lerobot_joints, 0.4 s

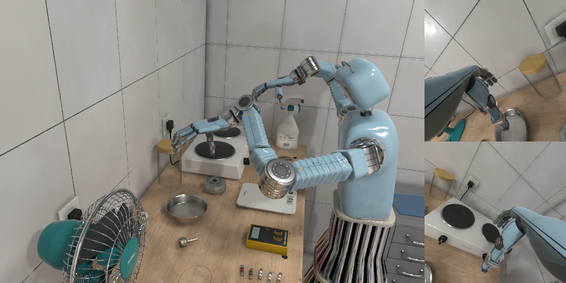R joints 90 101 -37 138 87 -90 72, 430 -240 283, 0 0 -100, 98 -17 0, 108, tips 16 23 126, 25 155 127, 7 155 127, -11 156 122, -28 156 103. L joints 76 56 -36 107 37 -101 63, 640 194 227, 11 5 -99, -94 -31 -12, 108, tips 16 -23 126, 25 -155 127, 7 -155 127, -11 -156 122, -28 -156 103. Torso joints 338. Camera 301 1307 777, 22 -89 -41, -97 -25 3
{"right_j1.pos": 89.6, "right_j2.pos": 101.3, "right_j3.pos": -37.3, "right_j4.pos": 137.7, "right_j5.pos": 86.8, "right_j6.pos": -90.3, "right_j7.pos": 71.9, "right_grip.pos": 100, "right_thumb_x.pos": 16.1, "right_thumb_y.pos": 22.8, "right_thumb_z.pos": 126.3, "right_index_x.pos": 24.9, "right_index_y.pos": 155.2, "right_index_z.pos": 127.3, "right_middle_x.pos": 6.5, "right_middle_y.pos": 155.1, "right_middle_z.pos": 127.3, "right_ring_x.pos": -11.4, "right_ring_y.pos": 155.8, "right_ring_z.pos": 122.5, "right_little_x.pos": -28.0, "right_little_y.pos": 155.9, "right_little_z.pos": 103.0, "left_j1.pos": 76.4, "left_j2.pos": 55.8, "left_j3.pos": -36.2, "left_j4.pos": 107.5, "left_j5.pos": 36.8, "left_j6.pos": -101.4, "left_j7.pos": 63.4, "left_grip.pos": 100, "left_thumb_x.pos": 16.1, "left_thumb_y.pos": -22.9, "left_thumb_z.pos": 126.3, "left_index_x.pos": 24.9, "left_index_y.pos": -155.2, "left_index_z.pos": 127.3, "left_middle_x.pos": 6.5, "left_middle_y.pos": -155.1, "left_middle_z.pos": 127.3, "left_ring_x.pos": -11.4, "left_ring_y.pos": -155.9, "left_ring_z.pos": 122.4, "left_little_x.pos": -28.0, "left_little_y.pos": -155.8, "left_little_z.pos": 103.1, "t1.pos": 338.0}

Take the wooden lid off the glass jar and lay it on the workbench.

{"right_j1.pos": 89.7, "right_j2.pos": 101.2, "right_j3.pos": -37.3, "right_j4.pos": 137.5, "right_j5.pos": 87.0, "right_j6.pos": -90.5, "right_j7.pos": 71.8, "right_grip.pos": 100, "right_thumb_x.pos": 16.1, "right_thumb_y.pos": 22.8, "right_thumb_z.pos": 126.3, "right_index_x.pos": 24.9, "right_index_y.pos": 155.3, "right_index_z.pos": 127.3, "right_middle_x.pos": 6.6, "right_middle_y.pos": 155.1, "right_middle_z.pos": 127.3, "right_ring_x.pos": -11.4, "right_ring_y.pos": 155.8, "right_ring_z.pos": 122.5, "right_little_x.pos": -28.0, "right_little_y.pos": 155.9, "right_little_z.pos": 103.0, "left_j1.pos": 86.0, "left_j2.pos": 38.5, "left_j3.pos": -45.8, "left_j4.pos": 84.7, "left_j5.pos": 23.2, "left_j6.pos": -98.5, "left_j7.pos": 67.3, "left_grip.pos": 100, "left_thumb_x.pos": 16.1, "left_thumb_y.pos": -22.9, "left_thumb_z.pos": 126.3, "left_index_x.pos": 24.9, "left_index_y.pos": -155.2, "left_index_z.pos": 127.3, "left_middle_x.pos": 6.5, "left_middle_y.pos": -155.1, "left_middle_z.pos": 127.3, "left_ring_x.pos": -11.4, "left_ring_y.pos": -155.9, "left_ring_z.pos": 122.4, "left_little_x.pos": -28.0, "left_little_y.pos": -155.7, "left_little_z.pos": 103.1, "t1.pos": 338.0}
